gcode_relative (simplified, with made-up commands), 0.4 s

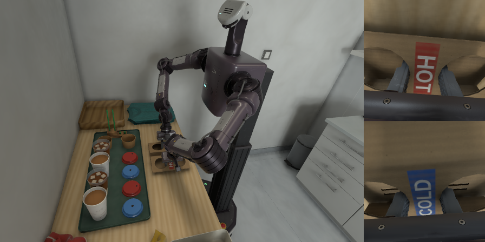R 316 -65 19, 0 39 -92, -100 -1 0, 39. L 316 44 18, 0 -39 -92, 100 0 0, 38. Base. Camera 514 818 838, -25 -80 -55, -97 24 9

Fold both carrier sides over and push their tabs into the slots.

T1 G91 G1 X-0.8 Y-8.4 Z7.1 A0.9 B0.2 C0.0 S34.7
T2 G91 G1 X-1.0 Y0.4 Z0.4 A0.0 B0.0 C0.0 S33.6
M100 (base) 0.1 0.1 0.1
